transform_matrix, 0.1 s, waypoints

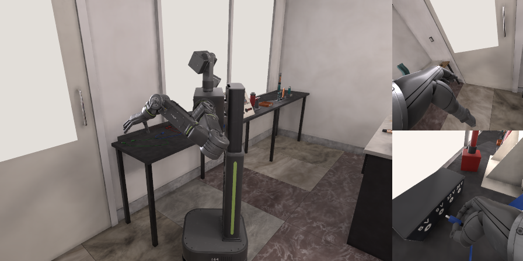R 152 -795 72, 55 -13 -82, -61 -74 -29, 1, tips 15 30 90, 16 50 91, 5 38 52, -9 36 46, -18 36 42. L 377 347 352, 17 -30 -94, -98 -12 -14, 81, tips 13 10 103, 18 -89 104, 3 -90 105, -11 -90 102, -24 -88 86. Base. Camera 50 1422 743, 5 -94 -34, -100 -4 -1
right matrix: 0.571 -0.605 0.555 0.152 -0.660 -0.740 -0.127 -0.795 0.488 -0.294 -0.822 0.072; gripper: 0.001; thumb: 0.015 0.030 0.090; index: 0.016 0.050 0.091; middle: 0.005 0.038 0.052; ring: -0.009 0.036 0.046; little: -0.018 0.036 0.042
left matrix: 0.067 -0.983 0.172 0.377 -0.946 -0.117 -0.302 0.347 0.317 -0.142 -0.938 0.352; gripper: 0.081; thumb: 0.013 0.010 0.103; index: 0.018 -0.089 0.104; middle: 0.003 -0.090 0.105; ring: -0.011 -0.090 0.102; little: -0.024 -0.088 0.086
base: 0.000 0.000 0.000

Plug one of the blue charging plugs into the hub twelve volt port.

right matrix: 0.572 -0.605 0.553 0.153 -0.659 -0.741 -0.129 -0.794 0.488 -0.291 -0.823 0.072; gripper: 0.000; thumb: 0.017 0.039 0.087; index: 0.017 0.041 0.086; ring: -0.009 0.037 0.046
left matrix: 0.068 -0.983 0.170 0.377 -0.945 -0.118 -0.305 0.349 0.320 -0.140 -0.937 0.352
base: -0.024 -0.029 0.000
